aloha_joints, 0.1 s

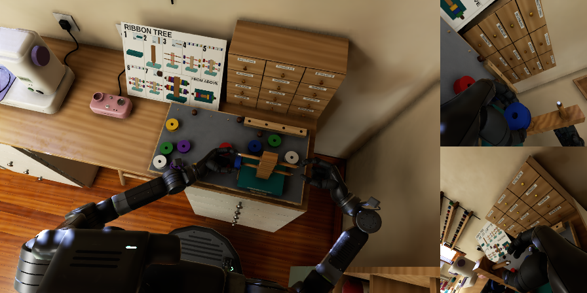R joints -1 27 34 97 107 -79 23, 395 -339 214, 7 100 -2, 99 -8 -7, 28, tips 15 25 125, 24 69 126, 7 68 125, -10 40 66, -21 39 59. L joints 21 19 -57 96 30 -2 100, 413 -124 130, -2 -99 12, -98 5 20, 42, tips 15 -18 124, 24 -74 125, 6 -75 125, -10 -43 56, -22 -42 50. Torso joints 319. Base. Camera 77 -132 1059, 38 7 -92, 18 -98 0
[0.364, 0.338, -0.991, 1.676, 0.529, -0.041, 1.744, 0.43, 0.015, -0.018, 0.124, 0.024, -0.074, 0.125, 0.006, -0.075, 0.125, -0.010, -0.043, 0.056, -0.022, -0.042, 0.050, -0.017, 0.463, 0.595, 1.690, 1.867, -1.372, 0.394, 0.29, 0.015, 0.025, 0.125, 0.024, 0.069, 0.126, 0.007, 0.068, 0.125, -0.010, 0.040, 0.066, -0.021, 0.039, 0.059, 0.319, 0.000, 0.000, 0.000]

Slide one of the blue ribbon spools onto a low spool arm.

[0.351, 0.267, -0.975, 1.650, 0.504, -0.076, 1.718, 0.28, 0.017, -0.047, 0.117, 0.022, -0.059, 0.122, 0.006, -0.060, 0.121, -0.010, -0.043, 0.056, -0.021, -0.041, 0.051, -0.017, 0.464, 0.596, 1.690, 1.867, -1.373, 0.394, 0.29, 0.015, 0.026, 0.125, 0.024, 0.068, 0.126, 0.007, 0.069, 0.126, -0.010, 0.040, 0.066, -0.021, 0.039, 0.059, 0.319, 0.000, 0.000, 0.001]
